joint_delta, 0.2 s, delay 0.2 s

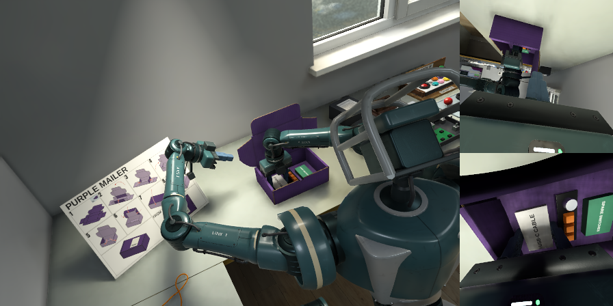R joints 90 -17 -93 47 -88 88 -126, 495 136 825, 0 -1 -100, 16 -99 1, 54. L joints 86 62 -75 72 -43 80 -71, 540 293 974, 14 -81 -57, 99 17 1, 0. Torso joints 273. Base. Camera -367 358 1698, 79 -6 -61, -22 -96 -19

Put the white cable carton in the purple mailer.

R494502496502497493502510 B500500500
